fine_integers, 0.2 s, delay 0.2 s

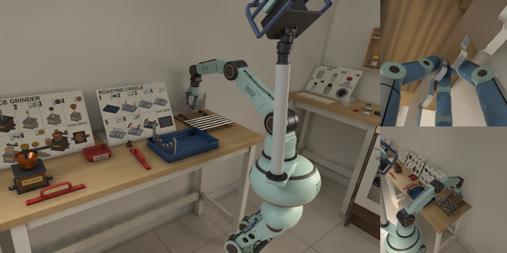R 625 -246 985, 9 -4 -100, 90 -42 10, 0, tips 0 -12 146, 5 3 146, -5 3 145. Base. Camera -305 1291 1604, 48 -79 -39, -84 -54 6
62534,-24570,98485,25828,16446,841,0,0,-1236,14583,453,306,14584,-497,314,14544,0,0,0

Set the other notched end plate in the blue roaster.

57578,-19053,100046,28040,12639,816,3966,0,1743,12589,-2937,-1718,11189,2735,-1585,11164,-3,11,0
